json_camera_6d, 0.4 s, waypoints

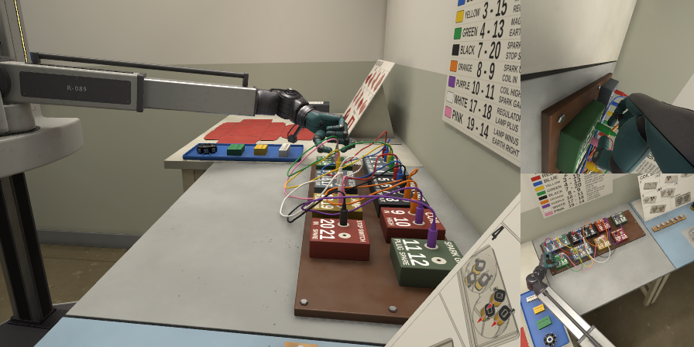R 195 -55 994, 2 66 -75, 100 1 4, 4, tips 19 30 105, 18 66 105, 7 33 77, -8 30 69, -18 30 61. Base. Camera 314, -2 -95 -30
{"arm": {"position": [0.195, -0.055, 0.994], "rotation": [-0.031, 0.750, 0.660, 0.999, 0.008, 0.037], "gripper": 0.004, "thumb": [0.019, 0.030, 0.105], "index": [0.018, 0.066, 0.105], "middle": [0.007, 0.033, 0.077], "ring": [-0.008, 0.030, 0.069], "little": [-0.018, 0.030, 0.061]}, "base": [0.000, 0.000, 0.000]}

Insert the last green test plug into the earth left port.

{"arm": {"position": [0.185, -0.089, 0.992], "rotation": [-0.027, 0.748, 0.663, 0.999, 0.007, 0.033], "gripper": 0.012, "thumb": [0.017, 0.025, 0.105], "index": [0.017, 0.069, 0.105], "middle": [0.006, 0.035, 0.085], "ring": [-0.008, 0.031, 0.076], "little": [-0.018, 0.032, 0.069]}, "base": [0.000, 0.000, 0.000]}
